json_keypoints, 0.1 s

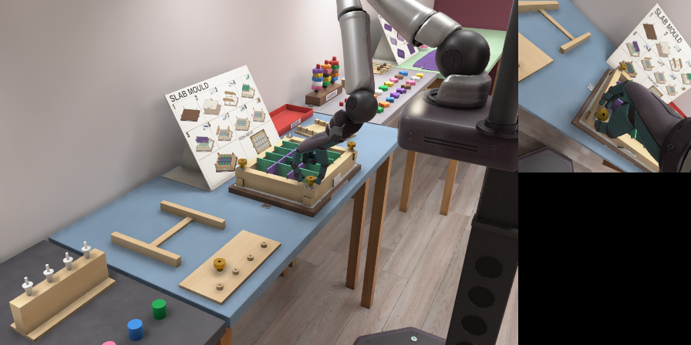R 359 143 948, 0 0 -100, 100 9 0, 32, tips 15 23 124, 24 70 125, 7 71 125, -10 40 66, -22 39 59. Base. Camera -125 1206 1524, 46 -77 -44, -86 -52 1
{"arm": {"points": [358.1, 142.6, 1068.2, 332.6, 140.2, 948.1, 384.5, 145.0, 948.3], "thumb": [15.5, 23.4, 124.2], "index": [24.0, 70.2, 125.1], "middle": [6.6, 70.9, 125.3], "ring": [-9.8, 39.9, 65.7], "little": [-21.6, 39.4, 59.4]}, "base": [0.0, 0.0, 0.000]}

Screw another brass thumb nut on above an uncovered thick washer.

{"arm": {"points": [358.0, 142.1, 1068.7, 337.9, 126.3, 948.6, 378.6, 158.7, 948.8], "thumb": [15.5, 22.6, 124.3], "index": [24.0, 70.7, 125.1], "middle": [6.7, 70.8, 125.4], "ring": [-9.8, 39.8, 65.7], "little": [-21.2, 39.5, 58.5]}, "base": [-0.1, -0.1, 0.000]}
